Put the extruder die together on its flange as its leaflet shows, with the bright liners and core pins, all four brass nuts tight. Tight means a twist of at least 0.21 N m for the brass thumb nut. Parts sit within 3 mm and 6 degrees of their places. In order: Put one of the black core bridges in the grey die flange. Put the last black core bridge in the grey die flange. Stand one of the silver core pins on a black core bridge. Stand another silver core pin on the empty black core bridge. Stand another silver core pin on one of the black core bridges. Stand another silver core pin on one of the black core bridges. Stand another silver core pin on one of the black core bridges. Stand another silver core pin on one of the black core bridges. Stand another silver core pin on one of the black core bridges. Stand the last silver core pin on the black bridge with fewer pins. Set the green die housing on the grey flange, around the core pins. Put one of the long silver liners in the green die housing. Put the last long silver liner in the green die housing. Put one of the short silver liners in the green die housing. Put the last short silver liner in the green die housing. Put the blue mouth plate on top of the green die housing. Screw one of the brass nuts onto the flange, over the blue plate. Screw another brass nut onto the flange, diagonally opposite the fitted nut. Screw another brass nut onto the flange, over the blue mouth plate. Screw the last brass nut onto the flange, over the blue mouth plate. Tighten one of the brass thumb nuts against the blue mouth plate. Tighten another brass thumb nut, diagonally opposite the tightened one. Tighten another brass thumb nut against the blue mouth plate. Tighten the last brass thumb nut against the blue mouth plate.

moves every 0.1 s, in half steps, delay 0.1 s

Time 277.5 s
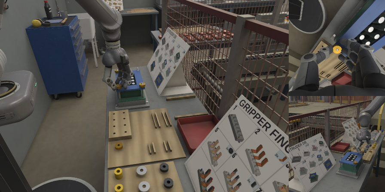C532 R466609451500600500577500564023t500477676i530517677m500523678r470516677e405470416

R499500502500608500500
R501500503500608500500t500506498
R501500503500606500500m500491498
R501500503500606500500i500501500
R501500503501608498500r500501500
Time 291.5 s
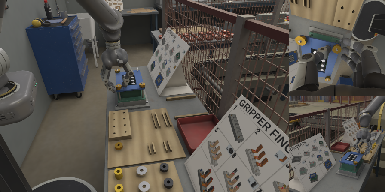C532 R466610452500600500406500467034t500470676i530527678m500527678r470527678e413472403

R500500500500520500500
R500498500500546500500t500506500i500496500m500495500
R500498500500572500500t500505500i500496500m500496500r500496500
R500500500500590500500t500503499i500499500m500498499r500499500
R500502500500602500500t500510496i500496499m500494498r500496499
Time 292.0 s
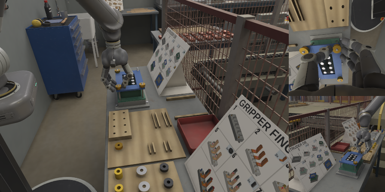C532 R466610452500600500400500509025t500475676i530522678m500523679r470521678e412472405

R500500500500606500500t500516493i500494497m500490496r500493497
R499500502500606500500t500514494i500494498m500491497r500494498
R497500501500606500500t500514495i500496499m500489497r500495499
R496498503500606500500r500498500
R498498504500606500500t500513496
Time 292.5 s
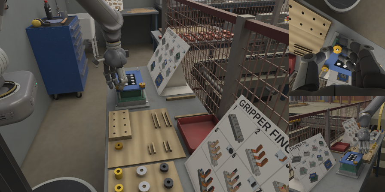C532 R466610451500600500455500589023t500478675i530516676m500524678r470514676e409471410

R498500504500606500500t500512496
R500500504500606500500t500511496i500501500m500490497r500501500
R500500504500604500500t500510497i500501501
R500500504500604500500t500509497r500502501
R502500505500606500500i500501501m500491498
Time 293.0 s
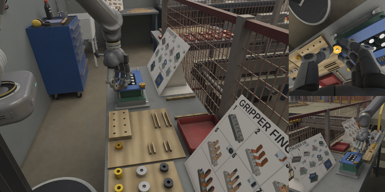C532 R466610451500600500552500585023t500477675i530516676m500523678r470515676e406470416

R503500504500606500500t500509497
R503500504500606500500i500501500m500492498
R503500504498606499500t500508497r500501500
R503500504498606499500
R504500502501606498500i500501500
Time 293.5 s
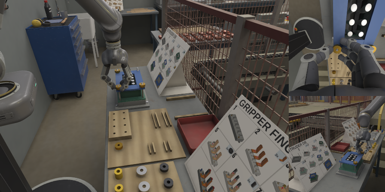C532 R465610452499600499600501500023t500477676i530517677m500523678r470516677e404471421

R502500501501606498500
R502500501500606500500t500509497
R502500501500606500500i500499500
R503500499500608500500t500510497m500491498r500499500
R503500499500610500500m500491497
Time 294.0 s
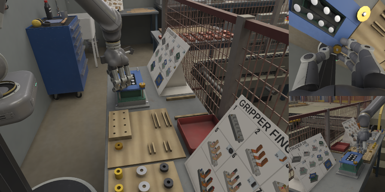C532 R465610452500600500552500415023t500477675i530518677m500523678r470517677e401471426

R503500499500610500500
R501500498500610500500e484506532
R501500498500612500500t500508497
R501500498498612499500t500507498r500501500
R499500497498610499500i500501500m500491498
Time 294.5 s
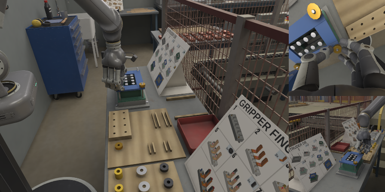C532 R466610452500600500451500413023t500477676i530517677m500524678r470516677e397472434

R499500497500610500500
R498502499500612500500t500507498
R498502499500612500500
R498500499500576500500
R498500499500530500500
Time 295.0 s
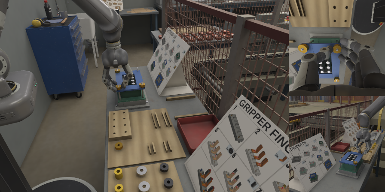C532 R466610452500600500400500498023t500477676i530518677m500523679r470517677e392475444

hold
hold
R497502501500490500500t500506498m500494498
R498502499500478500500t500502499m500497499e501502503
R498500499500454500500t500499500m500501500
